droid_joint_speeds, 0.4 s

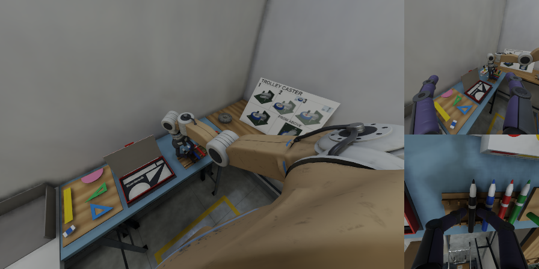R joints 46 -2 -7 44 -29 -101 123, 472 -243 898, -15 -16 -98, 4 -99 16, 18, tips 0 -17 146, 0 17 147. L joints -24 43 53 131 -59 30 158, 329 311 1227, 62 -78 -7, -78 -62 8, 126, tips 0 75 146, 0 -74 147. Torso joints 628. Base. Head -37 46. Camera 80 -46 1499, 56 -42 -72, -60 -80 0

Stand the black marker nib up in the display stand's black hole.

[0.00, 0.00, -0.01, -0.01, 0.01, 0.02, 0.00, 1.00, 0.000, 0.006, -0.002, 0.000, -0.009, -0.004, 0.00, 0.00, 0.00, 0.00, 0.00, 0.00, 0.00, 0.00, 0.000, 0.000, 0.000, 0.000, 0.000, 0.000, 0.000, 0.000, 0.000, 0.000, 0.00, 0.00]
